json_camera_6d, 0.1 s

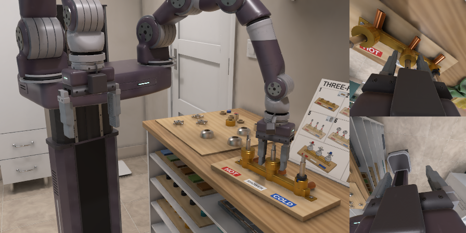R -173 20 744, 1 96 29, -77 19 -61, 94. L 282 133 1017, 0 96 29, 81 17 -56, 53. Base. Camera 491, -1 -96 -29
{"right": {"position": [-0.173, 0.020, 0.744], "rotation": [0.641, 0.218, -0.736, -0.767, 0.189, -0.613], "gripper": 0.094}, "left": {"position": [0.282, 0.133, 1.017], "rotation": [0.581, -0.239, 0.778, 0.814, 0.170, -0.555], "gripper": 0.053}, "base": [0.000, 0.000, 0.000]}

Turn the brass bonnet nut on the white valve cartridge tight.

{"right": {"position": [-0.173, 0.020, 0.744], "rotation": [0.641, 0.218, -0.736, -0.767, 0.188, -0.613], "gripper": 0.094}, "left": {"position": [0.282, 0.133, 1.016], "rotation": [0.148, -0.290, 0.945, 0.989, 0.038, -0.143], "gripper": 0.053}, "base": [0.000, 0.000, 0.000]}
